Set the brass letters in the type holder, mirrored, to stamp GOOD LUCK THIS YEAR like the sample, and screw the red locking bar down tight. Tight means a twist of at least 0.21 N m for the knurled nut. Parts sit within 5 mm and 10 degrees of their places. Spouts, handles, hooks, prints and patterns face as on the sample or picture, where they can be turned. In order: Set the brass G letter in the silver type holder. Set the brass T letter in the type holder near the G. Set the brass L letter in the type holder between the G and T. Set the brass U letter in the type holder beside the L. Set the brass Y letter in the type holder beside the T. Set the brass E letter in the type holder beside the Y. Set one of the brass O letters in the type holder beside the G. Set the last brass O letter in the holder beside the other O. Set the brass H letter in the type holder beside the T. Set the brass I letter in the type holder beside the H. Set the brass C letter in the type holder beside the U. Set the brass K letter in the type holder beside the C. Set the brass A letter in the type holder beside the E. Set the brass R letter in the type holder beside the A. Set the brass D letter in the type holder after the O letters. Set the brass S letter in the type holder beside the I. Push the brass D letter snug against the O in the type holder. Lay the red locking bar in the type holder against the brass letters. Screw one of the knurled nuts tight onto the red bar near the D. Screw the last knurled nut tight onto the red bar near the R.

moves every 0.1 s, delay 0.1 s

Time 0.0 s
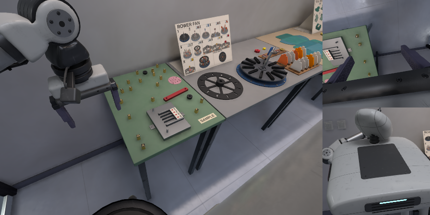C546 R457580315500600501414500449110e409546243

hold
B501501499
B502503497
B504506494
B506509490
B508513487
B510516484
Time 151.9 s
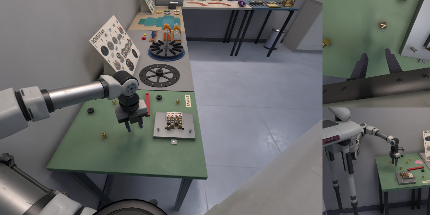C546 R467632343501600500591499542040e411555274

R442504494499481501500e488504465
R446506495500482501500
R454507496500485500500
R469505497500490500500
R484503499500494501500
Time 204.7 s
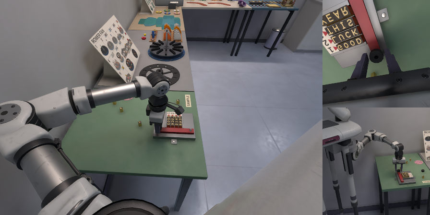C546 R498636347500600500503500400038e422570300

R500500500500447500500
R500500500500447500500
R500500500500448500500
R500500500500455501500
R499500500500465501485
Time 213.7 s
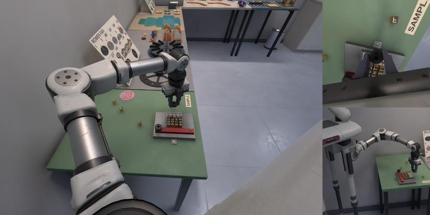C546 R520631371500600500583500556029e447559319

R534501448499450500500e509486501
R531503452499453500500
R524504462499462500500
R516505474499474500500
R509503487500487500500
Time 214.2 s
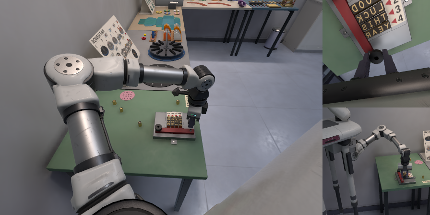C546 R536632347500600500517500599029e452553320

R503501496500496500500
hold
hold
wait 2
R498500500500499500500
R495500500500497500500
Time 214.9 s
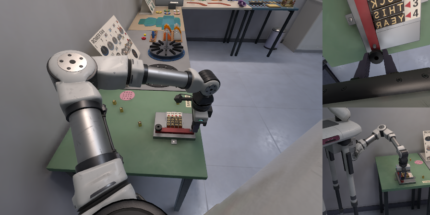C546 R537633345500600500510500600029e453552320

R492500500500495500500
R491501500500495500500
R493503500500497500500
R497504500500499500500
R499506500
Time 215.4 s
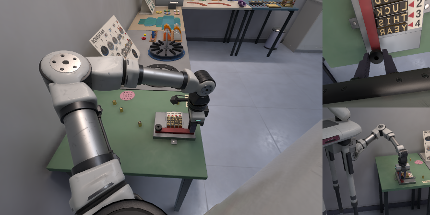C546 R533634345500600500503500600029e450552318

R500507500
R500505500
R500503500
hold
hold
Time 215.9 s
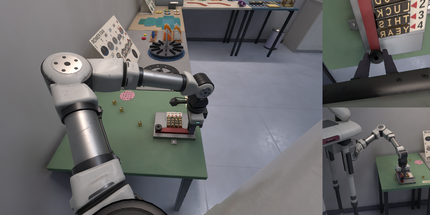C546 R533636345500600500503500600029e450553319

R500502500500511500500
R500502500500525500500
R501502500500539500500
R501502500500550499500
R501502499499555499500
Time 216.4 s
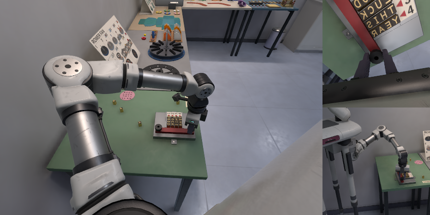C546 R533636345500600500553500585029e449556319

R500502499500556499500
R500502499500557499500
R500501499499557499500
R500501499499556499500
R500501499499556499500
